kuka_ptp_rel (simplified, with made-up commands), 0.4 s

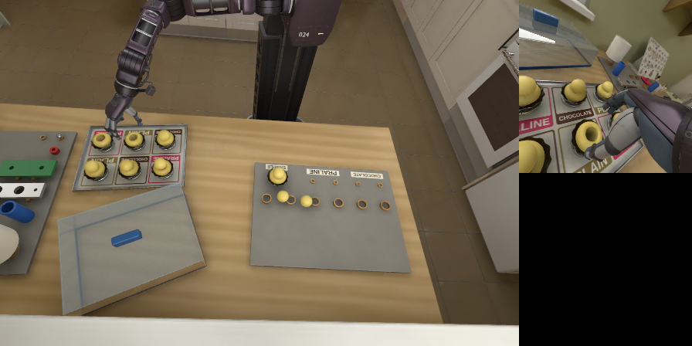R joints 106 100 -113 79 -114 48 -131, 373 -653 90, 15 4 -99, 56 -82 5, 66, tips 13 0 105, 20 78 105, 5 78 106, -8 33 55, -18 33 50. Torso joints 641. Base. Camera 946 -392 770, -46 15 -87, 19 98 7

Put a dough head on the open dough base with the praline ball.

PTP_REL {A1 -1.05, A2 -1.70, A3 3.49, A4 11.19, A5 -6.12, A6 6.13, A7 9.38}
GRIP(51.8)
SET_thumb({thumb_x 0.2, thumb_y 3.7, thumb_z 0.0})
SET_index({index_x -0.1, index_y -3.7, index_z 0.0})
SET_middle({middle_x 0.0, middle_y -4.7, middle_z 0.0})
